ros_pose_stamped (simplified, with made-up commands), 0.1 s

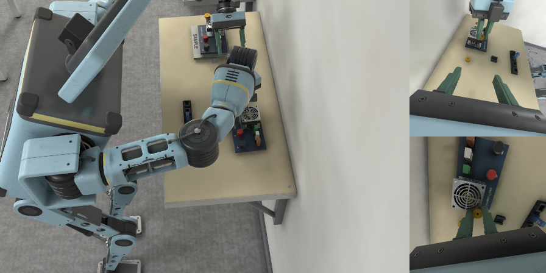R 542 71 71, 1 0 -100, -89 -45 -1, 20. L 533 273 119, 4 -81 -58, -100 -5 0, 68. Base. Camera 386 -881 1272, 2 57 -82, 100 -8 -3
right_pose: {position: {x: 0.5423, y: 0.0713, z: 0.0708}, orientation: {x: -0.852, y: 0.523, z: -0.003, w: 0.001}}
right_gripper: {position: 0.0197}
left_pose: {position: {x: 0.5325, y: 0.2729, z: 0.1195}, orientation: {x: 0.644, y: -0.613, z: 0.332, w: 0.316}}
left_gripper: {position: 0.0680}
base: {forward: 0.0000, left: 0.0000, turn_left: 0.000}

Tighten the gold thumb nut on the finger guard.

right_pose: {position: {x: 0.5423, y: 0.0712, z: 0.0679}, orientation: {x: -0.850, y: 0.526, z: -0.003, w: 0.000}}
right_gripper: {position: 0.0000}
left_pose: {position: {x: 0.5330, y: 0.2730, z: 0.1190}, orientation: {x: 0.644, y: -0.613, z: 0.332, w: 0.316}}
base: {forward: 0.0000, left: 0.0001, turn_left: 0.000}
